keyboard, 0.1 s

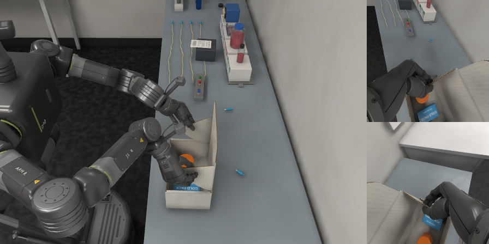R 34 810 560, 58 71 39, 14 39 -91, 3, tips 15 36 124, 20 53 125, 4 55 126, -13 53 122, -28 49 109. L 35 809 759, 59 70 -40, -13 -41 -90, 3, tips 15 -36 124, 20 -52 126, 4 -55 125, -13 -52 122, -27 -49 109. Base. Camera 1018, 0 72 69, 100 0 0

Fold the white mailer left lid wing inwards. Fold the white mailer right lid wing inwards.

R> x3 L> x3 middle 0 1 -1
